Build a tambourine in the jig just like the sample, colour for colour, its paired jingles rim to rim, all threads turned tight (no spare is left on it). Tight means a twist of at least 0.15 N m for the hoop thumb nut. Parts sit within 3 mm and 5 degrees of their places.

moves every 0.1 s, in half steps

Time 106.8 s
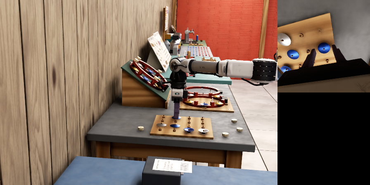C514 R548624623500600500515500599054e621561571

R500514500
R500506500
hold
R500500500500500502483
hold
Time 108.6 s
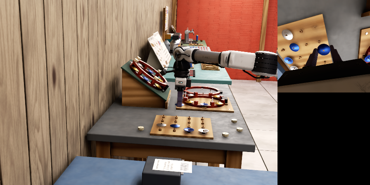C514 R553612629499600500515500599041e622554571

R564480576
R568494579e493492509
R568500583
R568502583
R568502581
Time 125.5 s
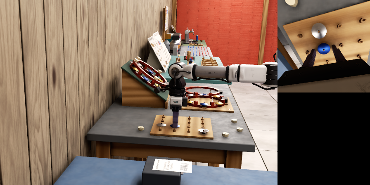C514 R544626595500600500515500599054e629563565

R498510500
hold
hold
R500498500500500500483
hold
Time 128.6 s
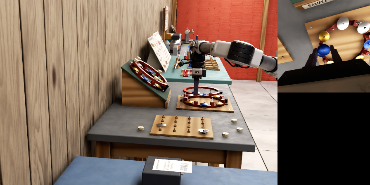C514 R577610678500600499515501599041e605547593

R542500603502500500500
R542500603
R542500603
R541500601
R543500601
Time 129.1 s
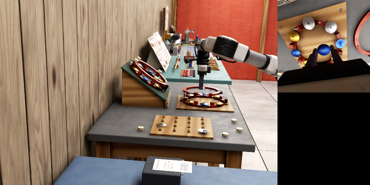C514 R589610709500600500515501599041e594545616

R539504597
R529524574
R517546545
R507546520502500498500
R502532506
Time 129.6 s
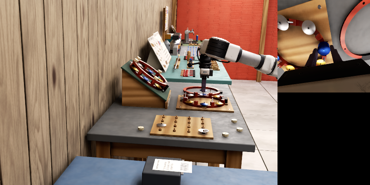C514 R594619723500600500515500599041e590547633

R500516500
hold
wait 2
R500502500
R500506500
R500512500
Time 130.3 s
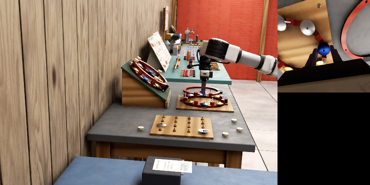C514 R594620723500600500515500599041e590549633

R500514500
R500510500
R500504500
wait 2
R500500500500500500513
hold
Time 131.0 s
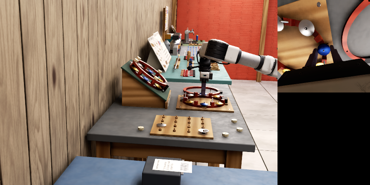C514 R594622723500600500515500599041e590550634

hold
hold
hold
hold
R500494500
R500482500
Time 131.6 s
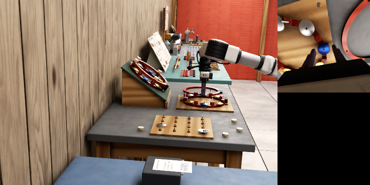C514 R594621723500600500515500599054e590549634

R498466500500510500500e502494498
R498454504500524500500
R495454514500534500500
R488462529500538502500
R483476541500538502500
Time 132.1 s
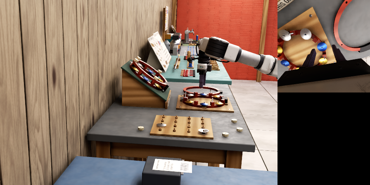C514 R592611727500600500540500592054e590547636

R480488550500538500500
R478498554500538500500
R478500554500538500500
R480500554500536500500
R480500552500536502500
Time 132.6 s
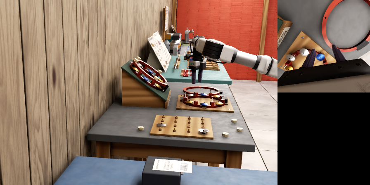C514 R586610741501600500569500572054e589551650

R478500552500538502500
R478500552500538500500
R478502554500538500500
R478502554500538502500
R480500554502538502500
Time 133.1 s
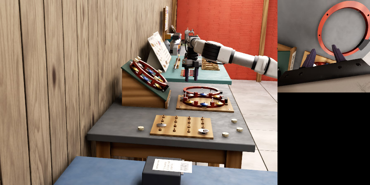C514 R580610756500600500590500544054e592554665

R480500552502538500500
R478504552500538500476
R480508552500536502500
R481516545500536502500
R484528535500538502500
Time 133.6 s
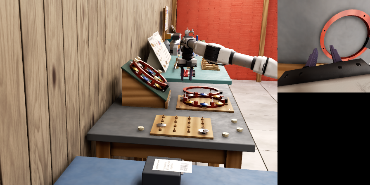C514 R575613769500600499599500510033e597558680

R490532523502538500500
R495526512502538500500
R498516504500530502500
R500506502500514502500
hold
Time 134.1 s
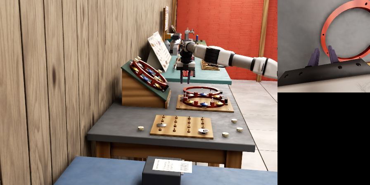C514 R574618771500600500599500486030e598562684

hold
R500516498
R500534498
R500546500
R500546500500502500500
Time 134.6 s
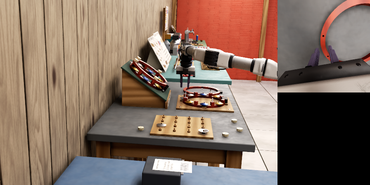C514 R574625771500600500599500486030e597565684

R498536500
R498524500
hold
hold
R500500500500500500470
hold
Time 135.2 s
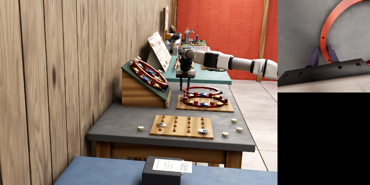C514 R574629771500600500599500485030e597568684

hold
hold
hold
hold
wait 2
R500484500
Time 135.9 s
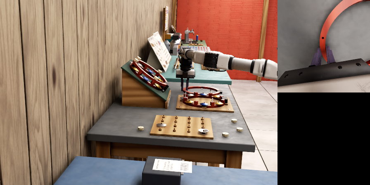C514 R574629771500600500599500485017e597568684

R500466498
R502440494
R503424484
R505424460
R509438435
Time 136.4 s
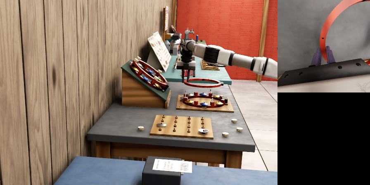C514 R574614767499600500599501485017e596559679

R508462415
R509484405
R507496399
R503500398
R495500398
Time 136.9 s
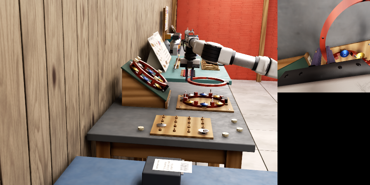C514 R576609742499600500599501485017e589554652

R489502399
R481502401
R475502404
R469500404
R465502408e510510421
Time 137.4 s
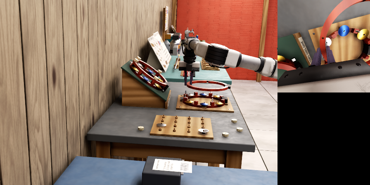C514 R571609715500600500599500485017e589554627

R466506418e511514431
R471510432
R483514459
R493518482
R498512494
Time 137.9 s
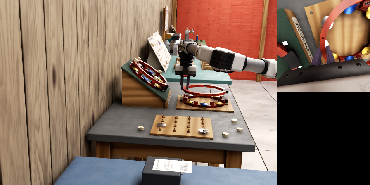C514 R565612701500600500599500485017e592557614

hold
hold
hold
R500504502
R500508502
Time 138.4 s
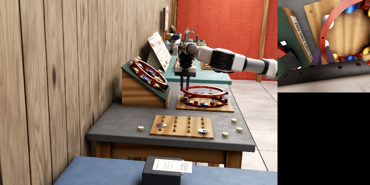C514 R565613701500600500599500485017e592557614

R500508502
R500508500
R500508500
R500508500
hold
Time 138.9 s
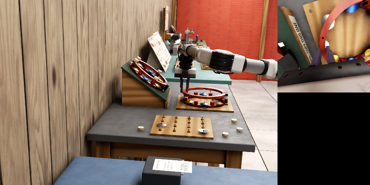C514 R565615701500600500599500485017e591558614

hold
hold
R500508500
R500516500
R500516500
R500512500
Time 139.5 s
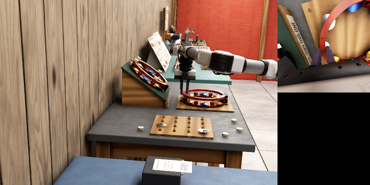C514 R565618701500600500599500485017e591560614

R500508500
R500506500
hold
hold
hold
R500500500500500500525
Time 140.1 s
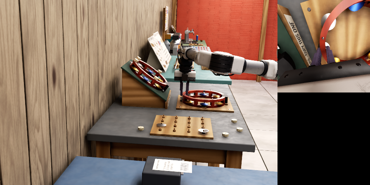C514 R565619701500600500599500485017e591560614

hold
hold
hold
hold
hold
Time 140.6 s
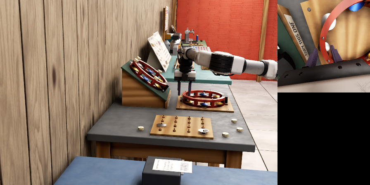C514 R565619701500600500599500485042e591560614

R502488500500492500500
R502466498500480500500
R507450481500472500500
R519448455500470500500
R529462428500470500500
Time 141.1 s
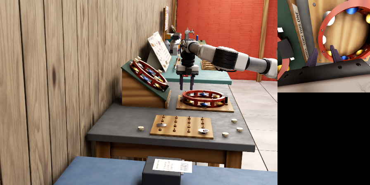C514 R568609694500600500600500506042e594555610

R536482411500470500500
R537496403500470500500
R539502403500470498500
R539502403500470498500
R539500401500470500500
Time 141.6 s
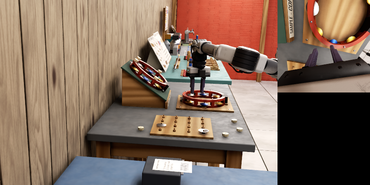C514 R578608669500600501594500534042e608552586

R539500401500470500500
R539500401498472498500
R539500403498472498500
R539502403500470498500
R539502401500470500500e600514439
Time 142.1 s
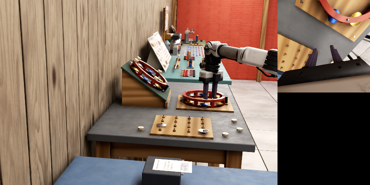C514 R589608642500600501581500558042e631552565

R539500401500470500500
R537500403500470498500
R537500403498470498500
R539500403498470498500
R539500401500470500500
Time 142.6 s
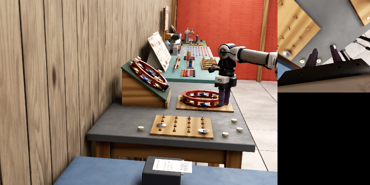C514 R599608618500600500564500577042e661556553

R539500401500470500500
R539502403498470500500
R536512411498470498500
R531530424500470498500
R520542446500470500500
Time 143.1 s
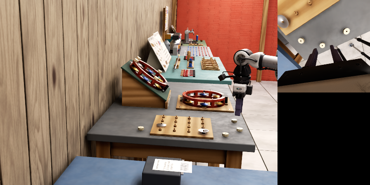C514 R609613593500600501537499593042e688561552

R510542473500470500500
R503530492498478500500
R500514500498490500500
hold
hold
hold
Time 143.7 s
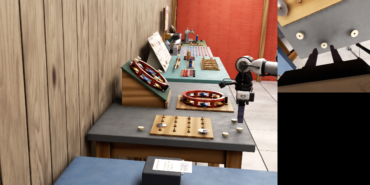C514 R610618591500600500525500597042e692563552

R500516500
R502532500
R502542500
R502542500
R500534500
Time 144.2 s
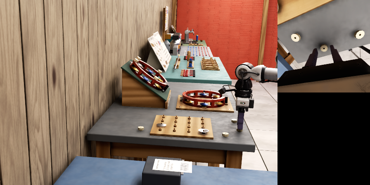C514 R610625591500600500525500597042e692567552

R500522500
hold
R500502500
R500500500500500500460
R500500500500500500460
R500500500500500500460
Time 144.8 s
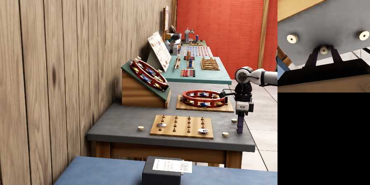C514 R610629591500600500525500597042e692568552

hold
R500500500500500500468
hold
hold
hold
R500482500500484500500
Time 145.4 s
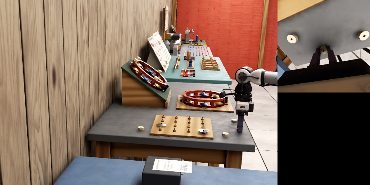C514 R610628591500600500524500597023e692568552

R500462500500468500500
R500436504500462500500
R499418510502462500500
R494414534502462500500e478452504
R490420561500462500500
